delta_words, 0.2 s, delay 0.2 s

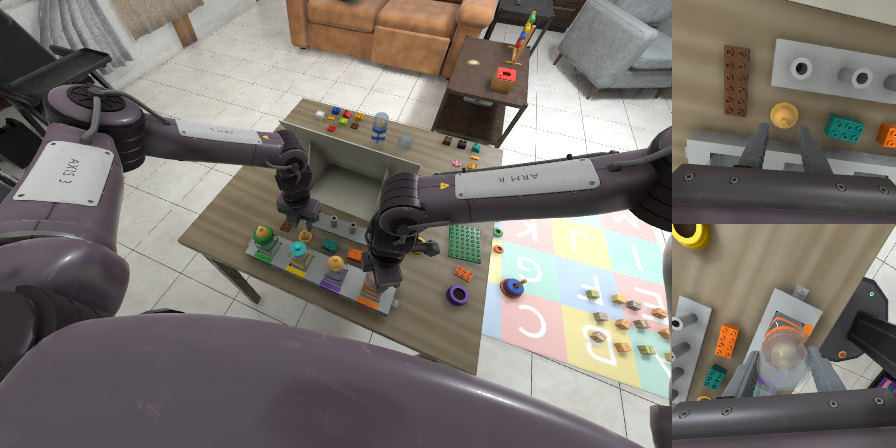R 99 580 218, 0 100 0, 12 0 -99, 54. L -101 648 405, 0 100 0, 94 0 -33, 35. Base. Head 14 57. Camera 715, 0 84 54, 100 0 0

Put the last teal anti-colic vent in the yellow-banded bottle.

R right 0 open 31 L right 0 B500500500
